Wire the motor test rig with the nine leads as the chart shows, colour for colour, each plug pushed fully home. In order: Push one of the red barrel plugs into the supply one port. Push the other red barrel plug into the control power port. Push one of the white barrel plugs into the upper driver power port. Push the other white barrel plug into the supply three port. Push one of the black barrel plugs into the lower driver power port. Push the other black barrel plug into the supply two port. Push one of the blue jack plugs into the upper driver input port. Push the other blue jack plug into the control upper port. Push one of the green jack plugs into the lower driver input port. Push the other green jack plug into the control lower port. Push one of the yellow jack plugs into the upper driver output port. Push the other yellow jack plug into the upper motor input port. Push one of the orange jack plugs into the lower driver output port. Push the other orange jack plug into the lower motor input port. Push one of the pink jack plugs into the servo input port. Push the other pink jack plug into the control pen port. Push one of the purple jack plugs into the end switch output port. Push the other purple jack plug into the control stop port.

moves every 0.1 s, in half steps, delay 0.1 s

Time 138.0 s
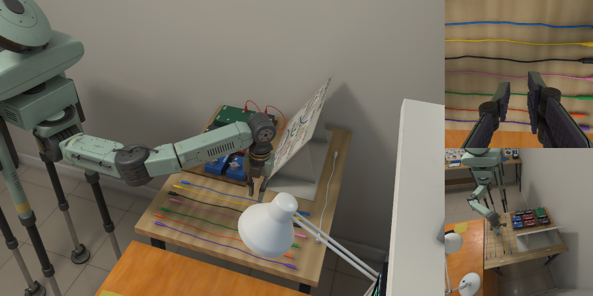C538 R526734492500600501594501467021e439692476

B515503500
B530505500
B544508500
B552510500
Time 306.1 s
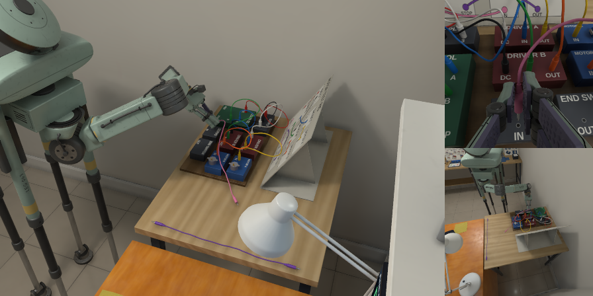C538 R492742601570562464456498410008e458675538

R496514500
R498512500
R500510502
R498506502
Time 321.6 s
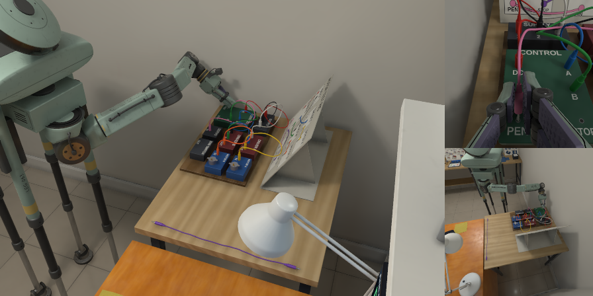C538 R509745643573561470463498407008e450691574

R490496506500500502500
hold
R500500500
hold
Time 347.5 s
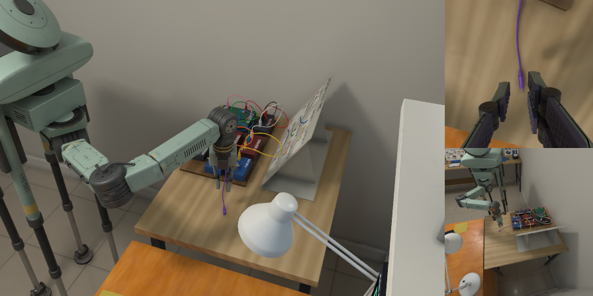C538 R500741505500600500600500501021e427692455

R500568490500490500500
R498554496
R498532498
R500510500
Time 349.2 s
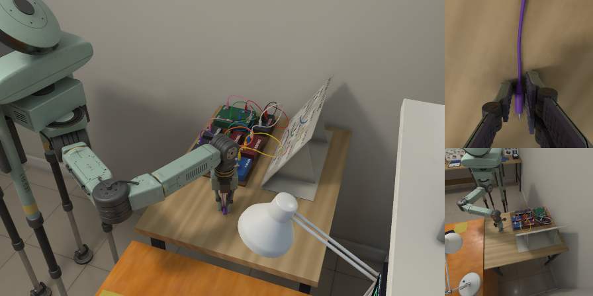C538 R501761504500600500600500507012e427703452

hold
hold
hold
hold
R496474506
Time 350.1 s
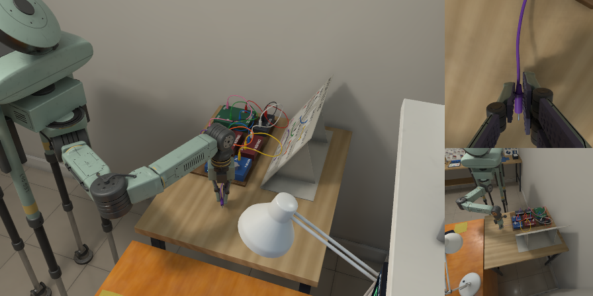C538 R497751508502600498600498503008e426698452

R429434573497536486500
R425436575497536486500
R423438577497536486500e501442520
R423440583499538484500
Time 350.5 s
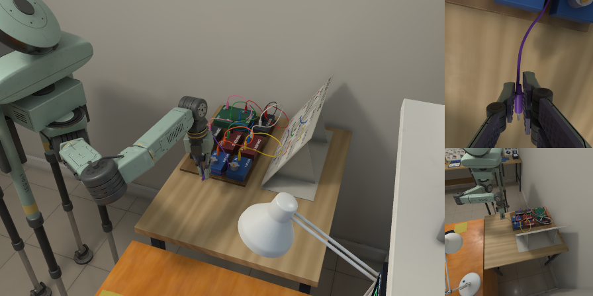C538 R482737524513599493596486478008e423685454

R427444585501538484500e518438541
R427446583501536484500e534456549
R429446581503536484500e538456559
R435446584503538482500e549456574
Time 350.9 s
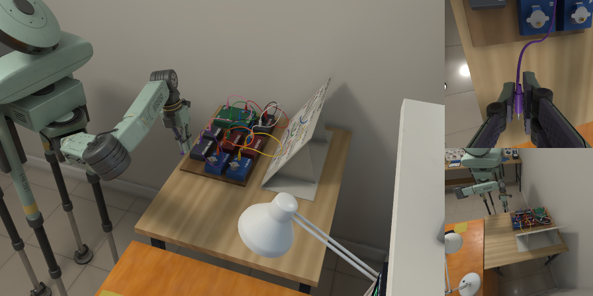C538 R465724542523596488584474452008e427673462

R443446594503538480500e564460598
R458450606505540478500e571464621
R472456615507540476500e565464640
R494466618509540476500e555474646
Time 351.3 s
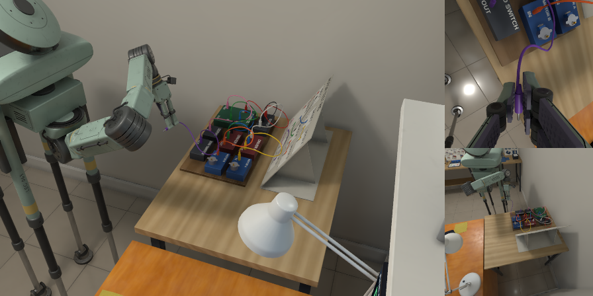C538 R453712562534592482561464430008e439663483

R512474622511538474500e543482646
R524486619511534474500e527488637
R530496617511532474500e519498631
R540500615513530475500e511508624
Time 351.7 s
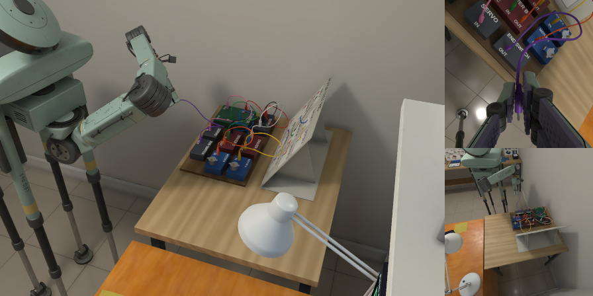C538 R455706588545586476531460414008e449658515

R548502618515530475500e502510620
R556508614515532471500e494514616
R564520608517532467500
R577536583519532465500
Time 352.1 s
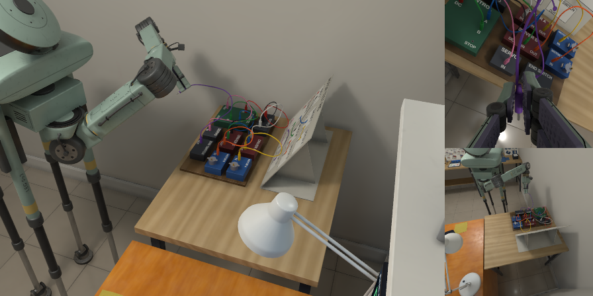C538 R464707614554579470500465406008e449660543

R590548561521534465500
R603564532523532465500
R606572508521526467500
R590574491517520473500
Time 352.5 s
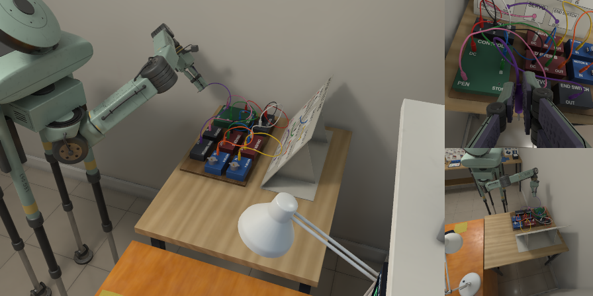C538 R483717628564569465468482407008e449668559

R567572483513514481500
R549568480508508488500
R533560483
R526558487502500498500
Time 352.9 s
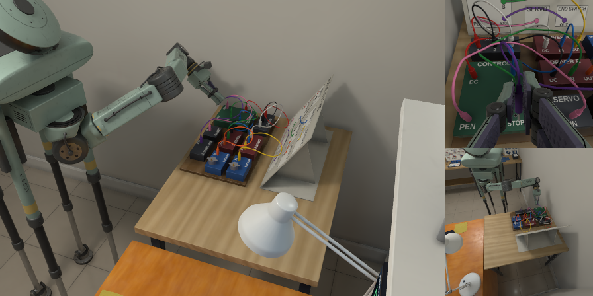C538 R498732626570562463456497410008e453677559

R520550489
R512530494
hold
hold
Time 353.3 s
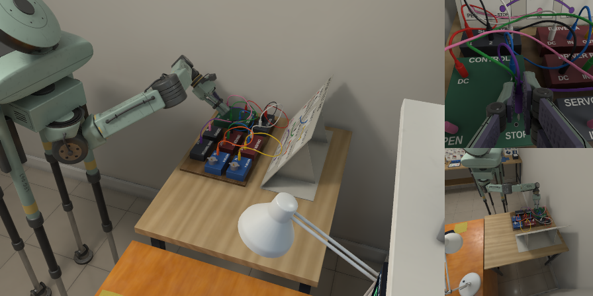C538 R502742624570561464456498410008e456682558

R500506504
R500512508
hold
hold
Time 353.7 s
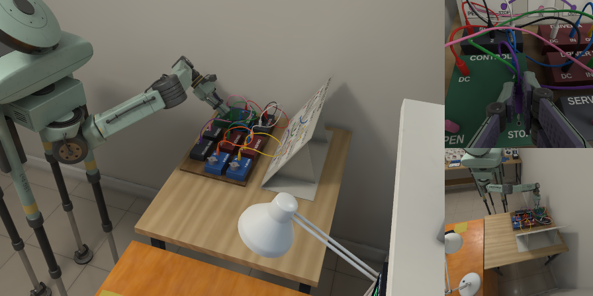C538 R502743624570561464455498410008e456683559

hold
R498504502
R496506504
R496508502
R498508500
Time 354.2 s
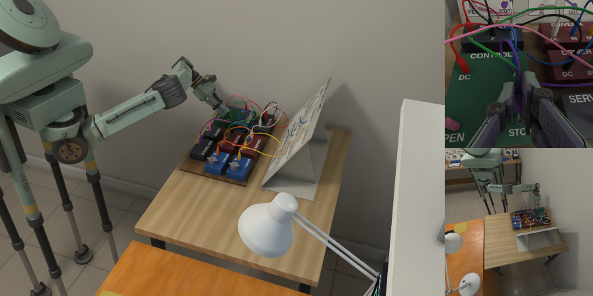C538 R502744625570561464456498410008e456683560

R498506502
R498506504
R496506504
R494506506
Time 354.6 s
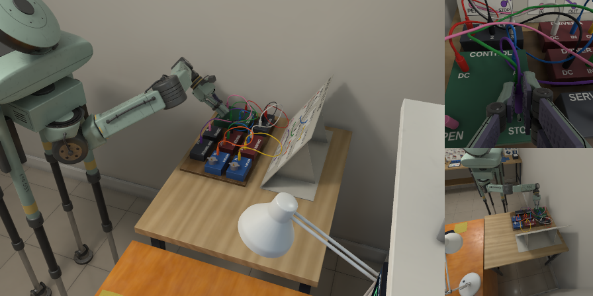C538 R502744625570561463455498411008e456684560

R494504506
R490500508
R486500511
R486500511
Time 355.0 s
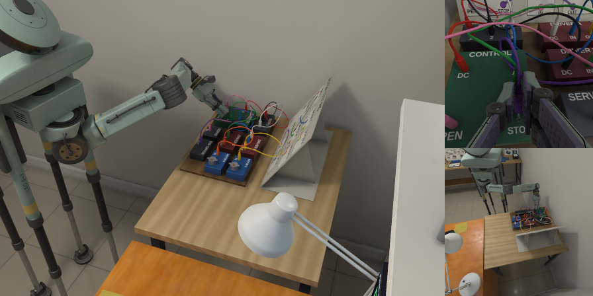C538 R501744625570560463455497411009e456684560

hold
hold
hold
hold
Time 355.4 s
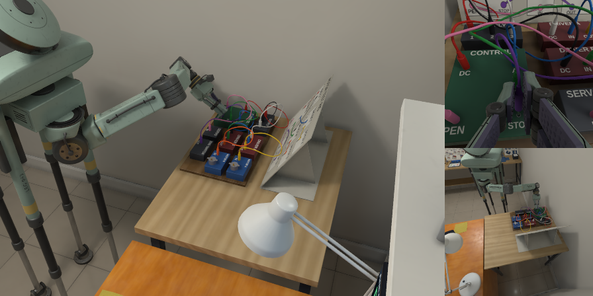C538 R500744625571560463455497411009e455684561

R490504508
R486502513
R484502513
R486504511
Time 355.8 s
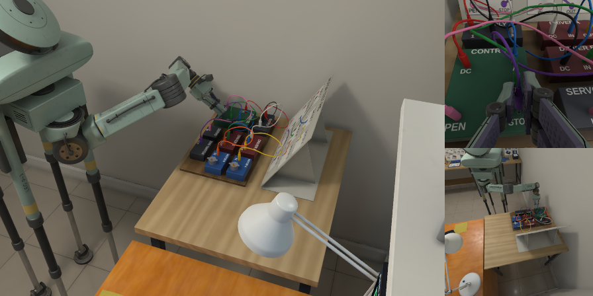C538 R499743626570561463455497411009e455683562

R492508506
R498510504
R500512502
R500514502
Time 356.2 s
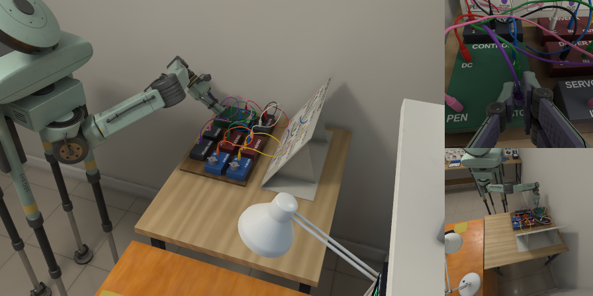C538 R497744627570561463455497411008e455684562

R500518502
R502520502
hold
hold
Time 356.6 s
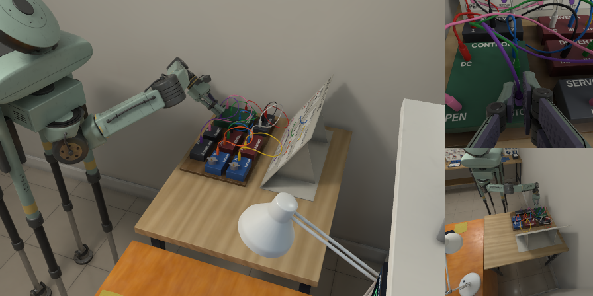C538 R497745627571561463455498411008e455685562

hold
hold
R502506504
R502502504500498502514
R502502504502498502512
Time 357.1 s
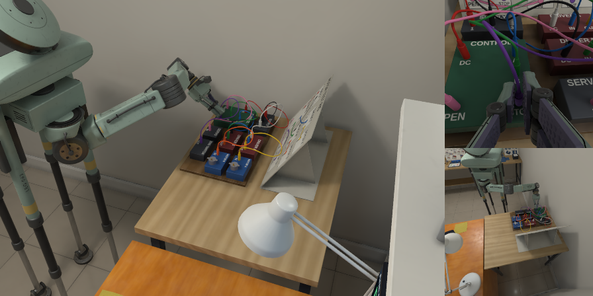C538 R497746627570561463455497411008e455685562

R500502502502500500500
hold
hold
hold
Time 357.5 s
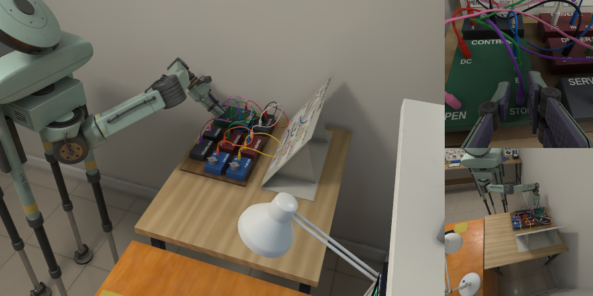C538 R497746627570561464456497410020e455685562

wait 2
R492480508
R483458515
R476432513
R472414501500498500540
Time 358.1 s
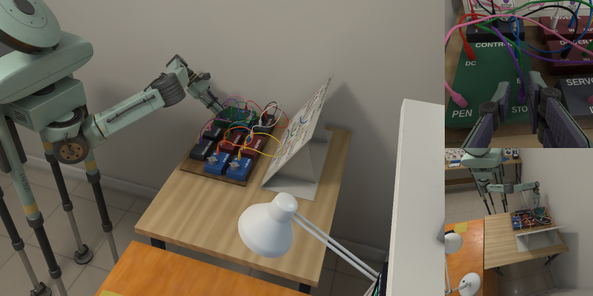C538 R495742629570561464456498410020e454683563

R461400485502498500540
R449398474502498500540
R437410466502498500540
R429422463500498498540
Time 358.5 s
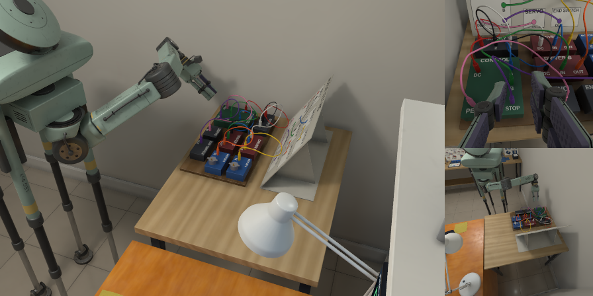C538 R487721627571562466457499410032e451671558

R439450466500498498540
R451468474500500500540
R475486487498502502540
R494498496498502502540
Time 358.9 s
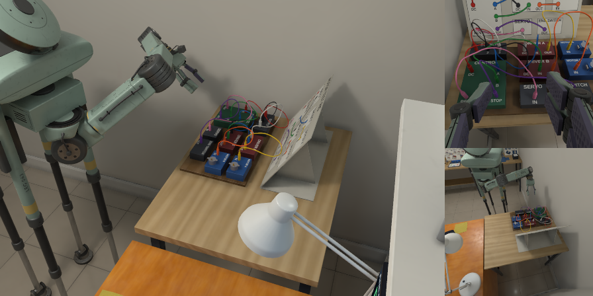C538 R473708620572561468459501409067e448661551

R500502500500502500539
hold
R500500500500500500500
hold
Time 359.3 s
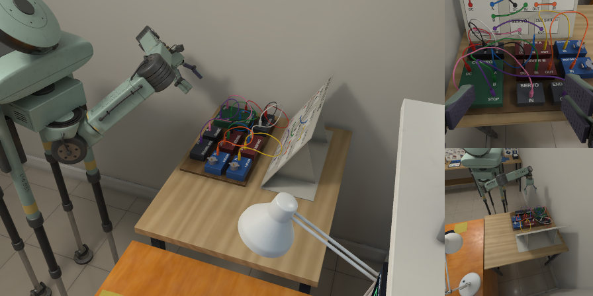C538 R472708619572561467459500409103e448661551

hold
hold
hold
hold
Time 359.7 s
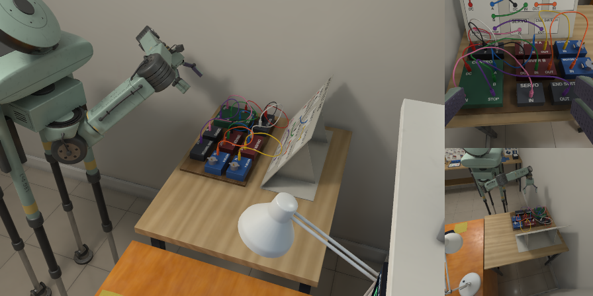C538 R472708619572562467459500409115e448661551

hold
hold
hold
hold
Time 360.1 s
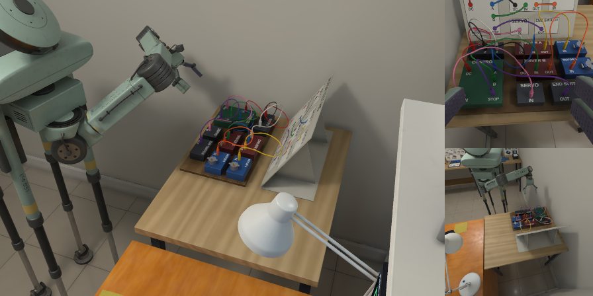C538 R472708619572562467459500409115e448661551

hold
hold
hold
hold
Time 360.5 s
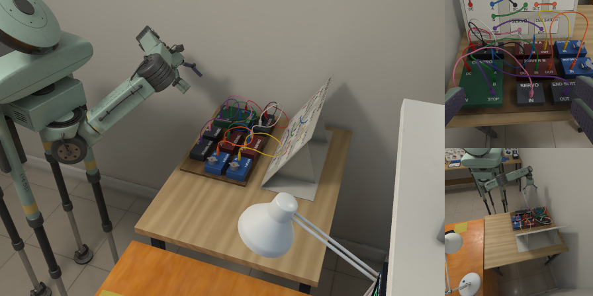C538 R472708619572562467459500409115e448661551

done
